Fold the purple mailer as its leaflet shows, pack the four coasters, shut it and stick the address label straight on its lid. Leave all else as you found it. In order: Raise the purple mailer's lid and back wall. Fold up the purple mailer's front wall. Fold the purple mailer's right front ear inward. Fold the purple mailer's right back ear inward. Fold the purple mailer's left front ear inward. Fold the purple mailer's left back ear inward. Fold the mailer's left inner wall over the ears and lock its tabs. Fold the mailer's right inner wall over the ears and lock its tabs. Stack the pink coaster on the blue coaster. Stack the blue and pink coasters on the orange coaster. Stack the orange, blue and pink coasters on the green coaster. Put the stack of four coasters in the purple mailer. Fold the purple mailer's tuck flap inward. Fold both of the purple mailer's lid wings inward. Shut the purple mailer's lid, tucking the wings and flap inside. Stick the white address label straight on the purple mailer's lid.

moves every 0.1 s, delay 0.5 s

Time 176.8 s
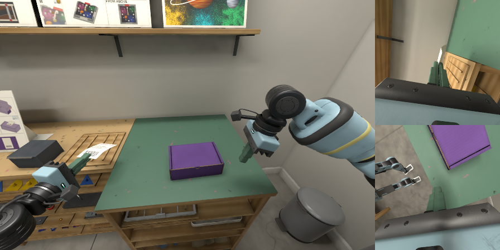C534 R545585324478598500511502599000e619564289 L415588331512508599499600492000e361568215 E488534

R486499516502496500500 L550502505500496499500
R486499516502496500500 L551501505500496500500
R486499516501496500500 L551501505500496500500
R486499516501496500500 L551502505500496500500e548516534
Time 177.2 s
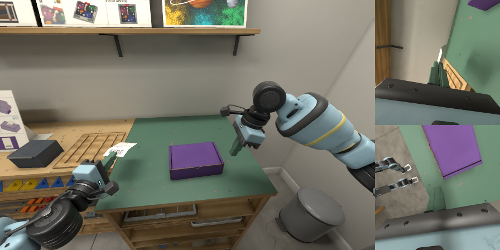C534 R539584332478597501504500600000e613563294 L437588333506508599499600492000e369577232 E488534

R486499516502496500500 L550502505500496500500
R487500516502496500500 L550501506500496500500
R487501516501497500500 L551502505500496500500
R487502516501498500500 L551501505500496500500e554505520
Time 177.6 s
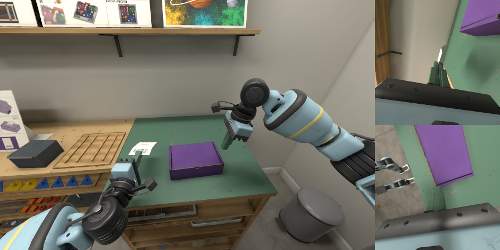C534 R533584339477597501498499600000e606562299 L459589335500508600500600492000e385588249 E488534

R486503516501498500500 L550502505500497500500e554501517
R486503516501498500500 L550502505500497500500e555500512
R486503517501498500500 L549504504500496500500e555500508
R487503517501498500500 L542510503500497500500e547500503
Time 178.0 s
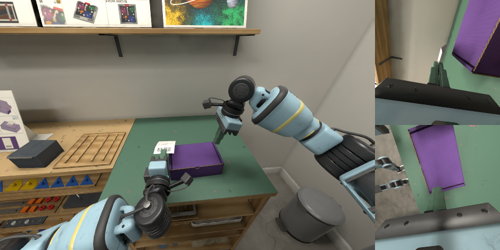C534 R528584346477597501492497600000e598561303 L481590338494508599501600492000e407595262 E488534

R488503515 L532515503499498500500
R492502509501499500500 L517511502
L506505500
R500500500
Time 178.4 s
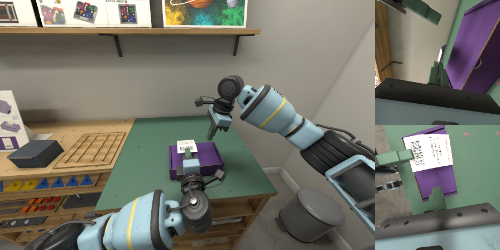C534 R522585352478597501489497599000e590560306 L500591340489508599501600492000e431596269 E488534

hold
R499501501
R494508504500501501500 L500501499
R490515506499501501500 L500502497
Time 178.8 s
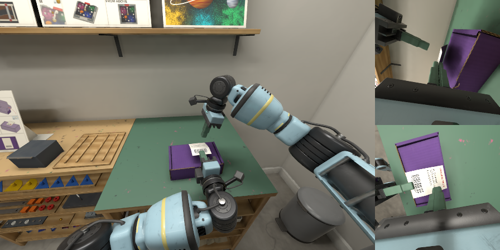C534 R517586358478597501486496599000e583559308 L514595341485509598501600491000e447597269 E488534

R488519503 L500505498
R489518500 L500507500
R493516499 L500508500
R496514499 L500508498
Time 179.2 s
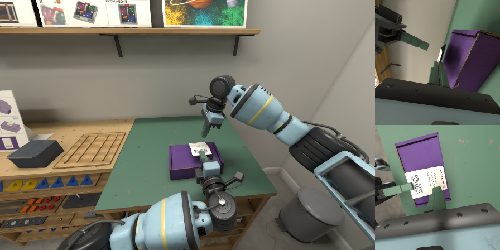C534 R517587358477597501487496599000e583559309 L514595341485509599501600491000e447597269 E488534

R498513500 L500508498
R499512500 L500506498
R499511500 L500503499
R500511500
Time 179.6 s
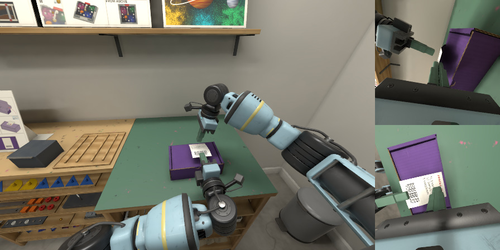C534 R513594360477597500487497599000e580562309 L514597340485509599501600491000e447598269 E488534

R500510500
R500508500
R500505500
hold
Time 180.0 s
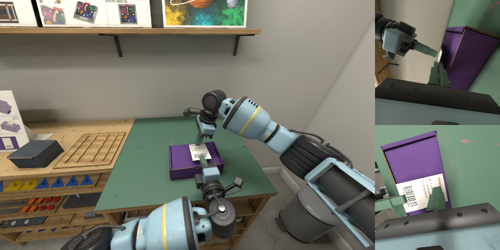C534 R512599359477597501487496599000e579565308 L514600339486509599501600491000e447599268 E488534

hold
L500500500500500500512
hold
L500500500
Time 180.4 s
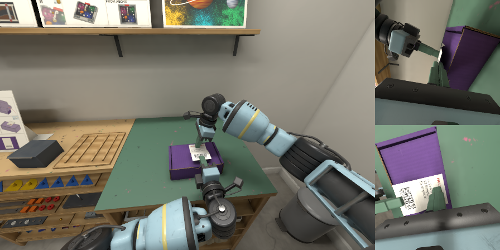C534 R511603360476597501487496599000e579567308 L514601339485509599501600491000e447599268 E488534

hold
L500500498
L501500494
L502500487
L504499478
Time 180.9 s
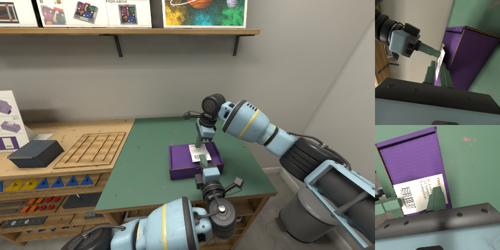C534 R511603360476597501487496599000e580567308 L514600339486509599501600491012e447599268 E488534

L504496471e502505496
L505491464e504504496
L504491469e504503497
L503495485
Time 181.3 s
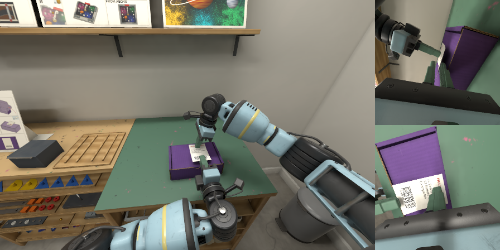C534 R511603360477597501487496599000e579567308 L514600337485509599501600491012e447600267 E488534

hold
L500500501
hold
R500501499
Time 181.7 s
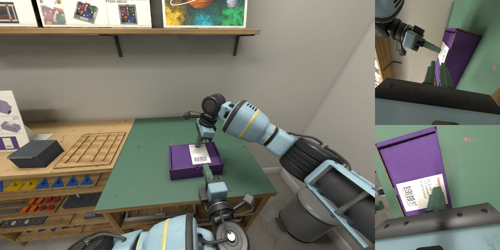C534 R511603360477597501487496599000e580567308 L516598324486509599501600491012e447602265 E488534

R501494496
R502492489
R502496483
R502505484
R501511492e507504497
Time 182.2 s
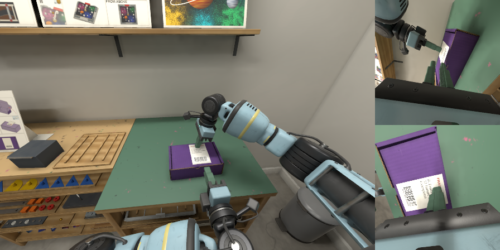C534 R511603360477597501487496599000e580567308 L517597322485509599501600491012e448602265 E488534

R500506496
R501494495
R502492490
R502496484
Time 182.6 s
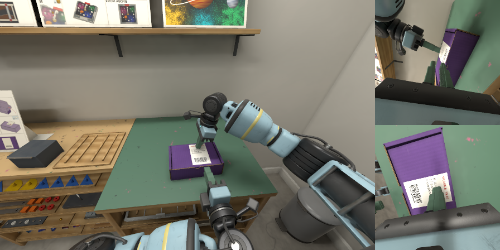C534 R512601355477597501487496599000e582567307 L517597322485509599501600491012e448602265 E488534

R502506484
R501511492
R500506496
R500494495
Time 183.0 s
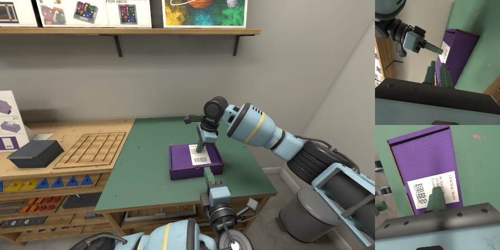C534 R512603352477597501487496599000e585568306 L517597322485509599501600491012e448602265 E488534

R501492490
R502496484
R503505484
R501511491
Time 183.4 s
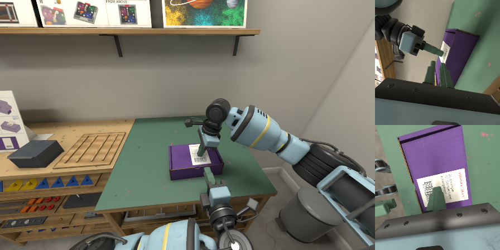C534 R513603347477597501487496599000e588570305 L517597322485509599501600491012e448602265 E488534

R500510498
R500505500
hold
hold
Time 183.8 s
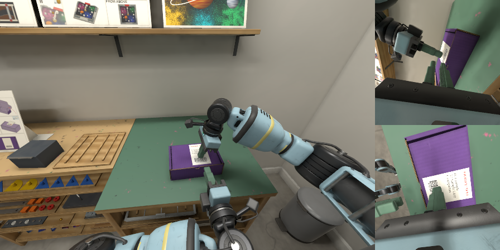C534 R514602342477597501487496599000e590570304 L517597322485509599501600491012e448602265 E488534

R504488500499500500540 L501498498500499500528
R510471500 L501495494
R519464501 L501492492
R528471501e519483497 L501493492e502505496
R536478502 L501493493e503508493
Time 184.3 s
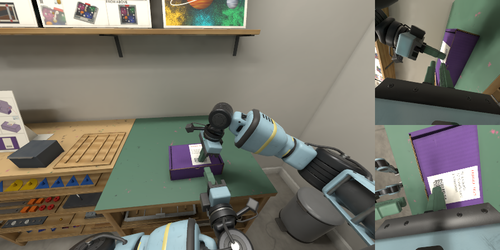C534 R514604340477597501487496599000e592572303 L517597322485509599501600491012e448602265 E488534

R541483502 L501494493e503507493
R543484502 L501493494501500500500e503506494
R540485502 L501494494e503506494
R525491502 L501496496e502504496
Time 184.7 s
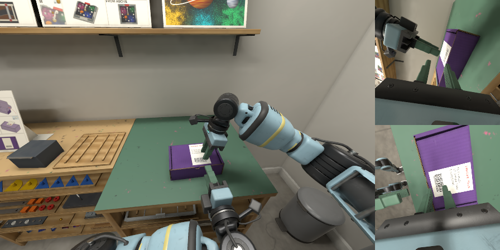C534 R518594340477597501488496599032e594568304 L517595320485509598501600491040e449602265 E488534

hold
R500501500500500499500
hold
R500500500
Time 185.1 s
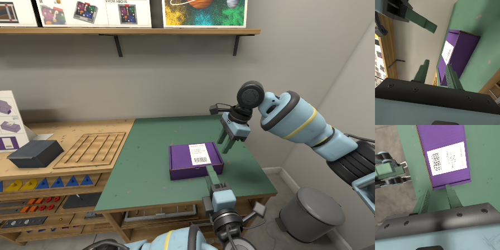C534 R533587341476597501487496599040e606562299 L517592317485509598501600491040e450605262 E488534

hold
hold
hold
hold
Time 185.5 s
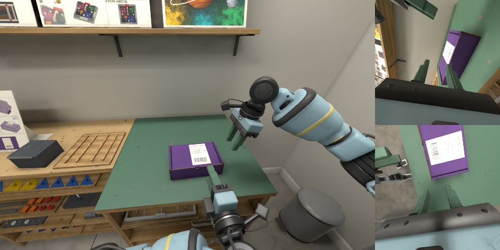C534 R542583341477597500487497599040e610561297 L518591316485508598501600492040e451606261 E488534

hold
hold
hold
hold
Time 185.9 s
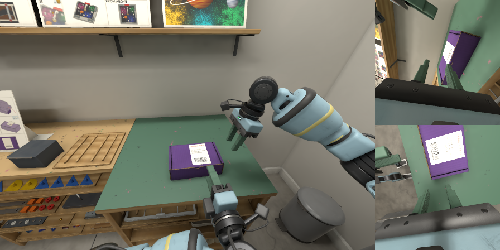C534 R542583341477597501487496599040e610561297 L518591316485508598501600492040e451606261 E488534

hold
hold
hold
hold
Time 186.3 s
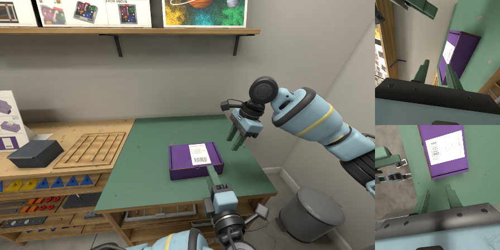C534 R542583341477597501487496599040e610561297 L518591316485508598501600492040e451606261 E488534

done
